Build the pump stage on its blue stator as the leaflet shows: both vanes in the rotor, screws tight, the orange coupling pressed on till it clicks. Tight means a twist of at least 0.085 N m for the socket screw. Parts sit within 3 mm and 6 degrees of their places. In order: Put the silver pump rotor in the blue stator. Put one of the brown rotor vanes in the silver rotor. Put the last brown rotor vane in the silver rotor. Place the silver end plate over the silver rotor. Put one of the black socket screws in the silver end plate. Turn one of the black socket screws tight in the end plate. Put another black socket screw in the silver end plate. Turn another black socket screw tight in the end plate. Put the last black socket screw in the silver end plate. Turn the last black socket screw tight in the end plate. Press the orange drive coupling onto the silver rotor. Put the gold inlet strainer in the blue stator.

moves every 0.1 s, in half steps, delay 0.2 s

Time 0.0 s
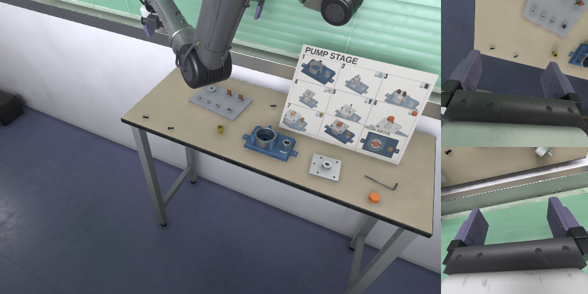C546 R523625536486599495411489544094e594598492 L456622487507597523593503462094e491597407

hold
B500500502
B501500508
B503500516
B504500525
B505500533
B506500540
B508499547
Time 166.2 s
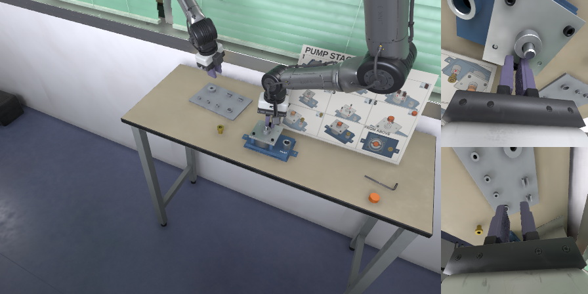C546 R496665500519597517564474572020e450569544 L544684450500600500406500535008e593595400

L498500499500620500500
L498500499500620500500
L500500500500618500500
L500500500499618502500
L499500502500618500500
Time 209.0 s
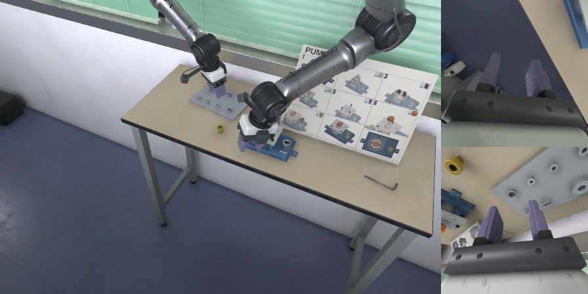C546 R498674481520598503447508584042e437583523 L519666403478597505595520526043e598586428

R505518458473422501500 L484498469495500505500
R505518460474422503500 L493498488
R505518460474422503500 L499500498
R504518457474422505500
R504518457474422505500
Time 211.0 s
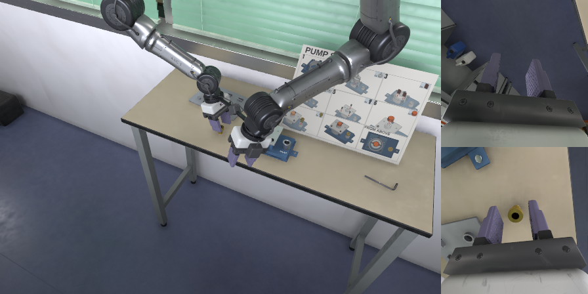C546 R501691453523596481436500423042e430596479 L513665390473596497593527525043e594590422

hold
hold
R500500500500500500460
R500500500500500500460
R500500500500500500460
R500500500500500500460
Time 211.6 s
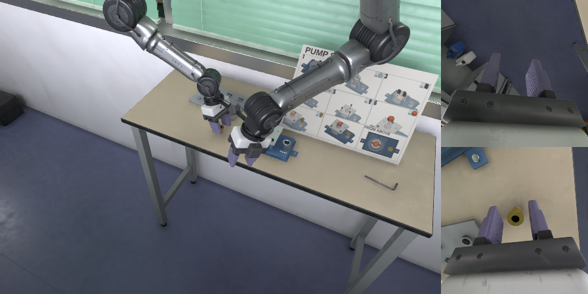C546 R502693453523596481436500423042e431596479 L512665390473596497593527525043e594590422

hold
hold
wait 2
R500492500
R500478500
R502456499
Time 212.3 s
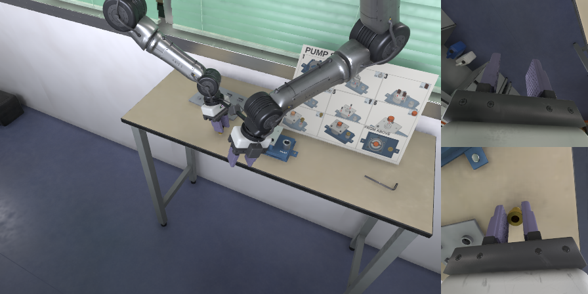C546 R502693453523596481436500423024e431596479 L512665390473596497593527525043e594590422

R509432496e472488511
R526422489e484492506
R550426478
R578440468
R599456459
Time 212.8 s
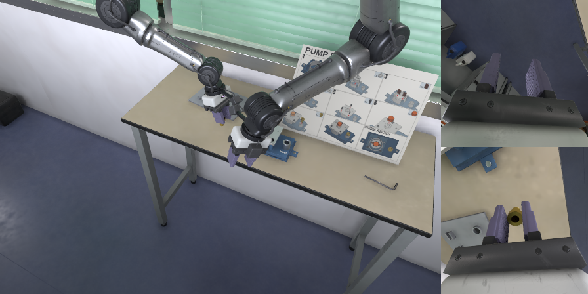C546 R504680453523596482436500423024e426594480 L512665390473596497593527525043e594590422

R610468454
R615470451
R613470453
R613470453
R608476455e601512464
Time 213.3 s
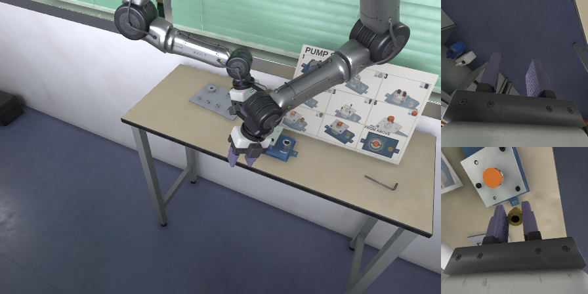C546 R528669442523596481436500423024e442600471 L512665390473596497593527525043e594590422

R599486459e598506469
R578506468
R552530477
R528552487
R511564497
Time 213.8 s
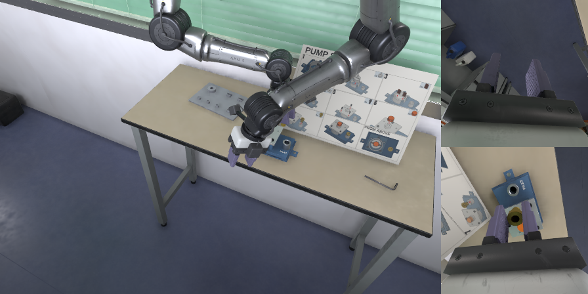C546 R554665432523596481436500423024e466602461 L513665390473596497593527525043e594590422

R500560500
R498544501 L500500500
R499526502
R500510500
hold
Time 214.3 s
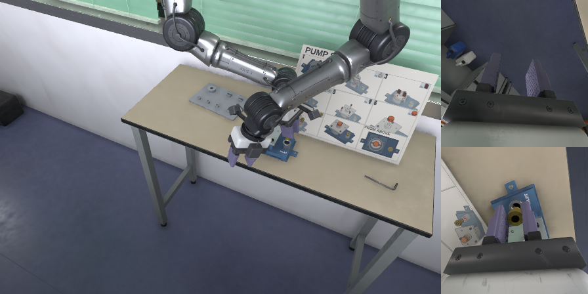C546 R557678430523596481436500423024e475602460 L512665390473596497593527525043e594590422

hold
R500504500
R501508498
R501510498502500501500
R500512500
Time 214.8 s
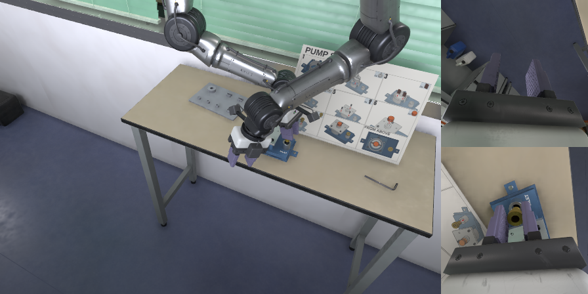C546 R557680430523596481436500423024e476602460 L513665390473596497593527525043e594590422

R500510500
R499508502
hold
hold
R500500500
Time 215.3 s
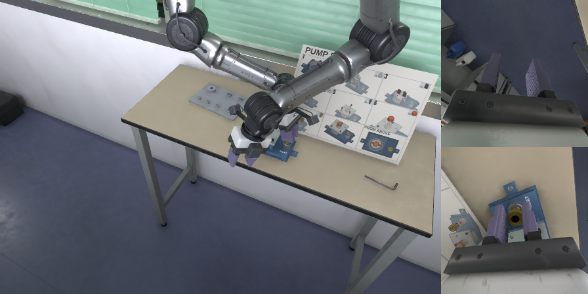C546 R558682430522596482436501423024e477602459 L513665390473596497593527525043e594590422

hold
R500502500
R500510500
R500518500
R500522500
R500518500
R500510500
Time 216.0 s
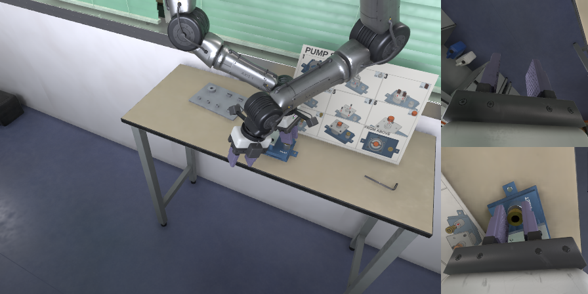C546 R557685430522596482436501423024e478601459 L513665390473596497593527525043e594590422

hold
hold
R500502500499500502516
hold
hold
hold
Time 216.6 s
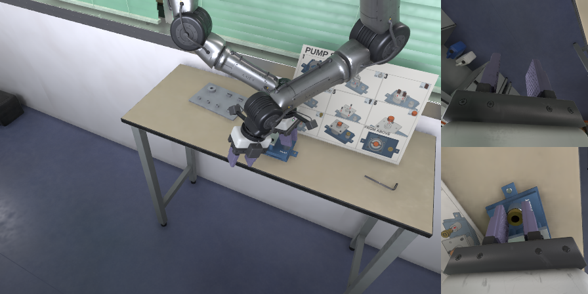C546 R558687430522596482436500423024e480601459 L513665390473596497593527525043e594590422

hold
hold
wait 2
R500492500
R500476500
R497454503
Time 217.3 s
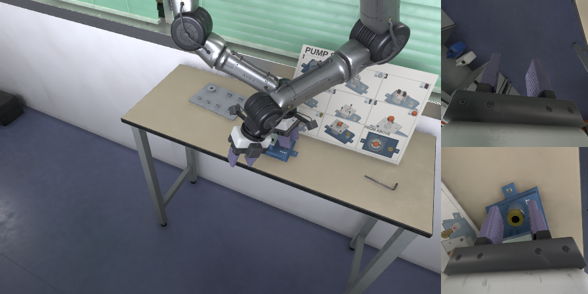C546 R558687430522596482436500423040e480601459 L513665390473596497593527525043e594590422

R492432508502502499500
R477428525507508498500
R459438545511516499500
R439458568515524498500
R426478585519528497500e426502581
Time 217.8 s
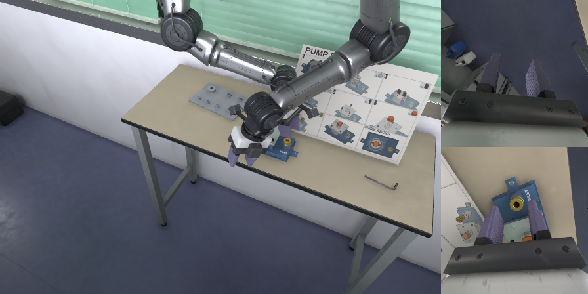C546 R556675432522596483435502424040e471602461 L513665390473596497593527525043e594590422

R415492595521532498500
R412494600523534498500
R412494600523536500500
R411496598523534500500
R412496600522534502500
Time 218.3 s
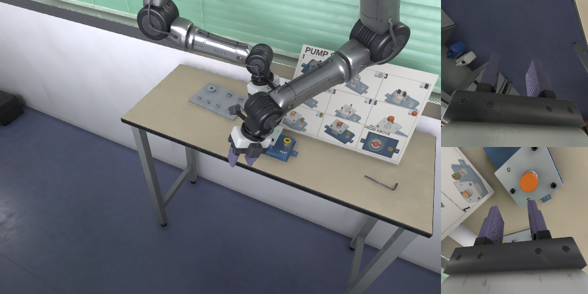C546 R537668453521597494418515444040e452602480 L513665390473596497593527525043e594590422

R413494598522534502500
R414494601522534504500
R413494598522534504500
R415494595521532506500
R424494587519530505500e452442568
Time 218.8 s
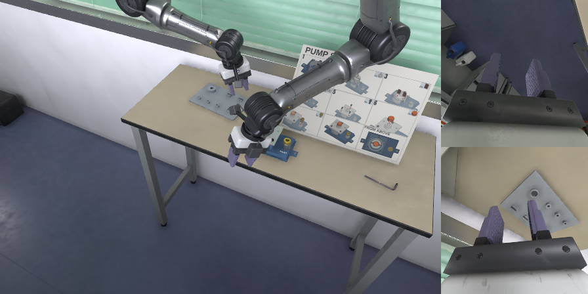C546 R514666478520598507405521475040e434592502 L513665390473596497593527525043e594590422

R438496572515524504500
R454498552512518503500
R474498528506510502500
hold
hold
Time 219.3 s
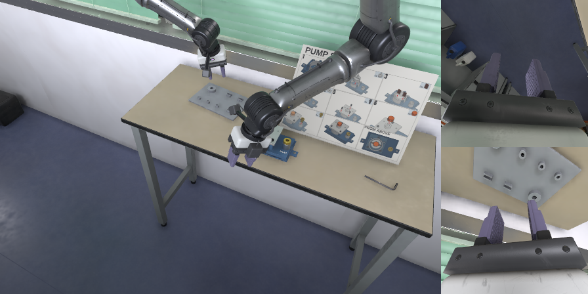C546 R497665498519597517402519502040e422580517 L512665390473596497593527525043e594589422

hold
hold
hold
hold
hold
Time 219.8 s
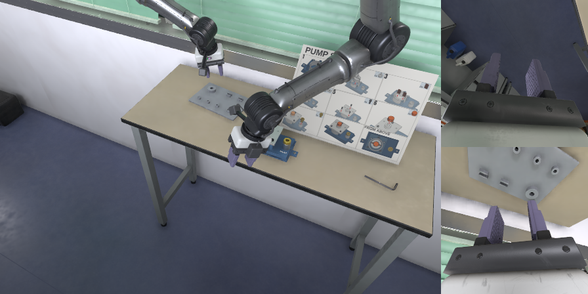C546 R495665499519597518402519504040e421578518 L513665390473596497593527525043e594589422

hold
hold
hold
hold
hold
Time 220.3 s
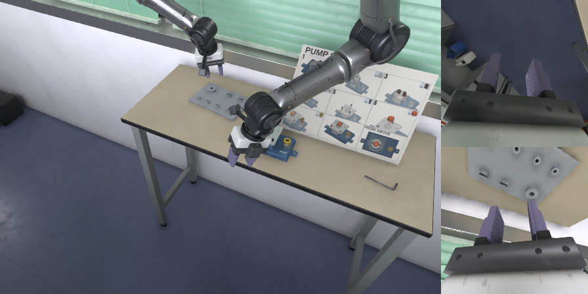C546 R495665499519597518402519503040e421578518 L513665390473596497593527525043e594589422

done
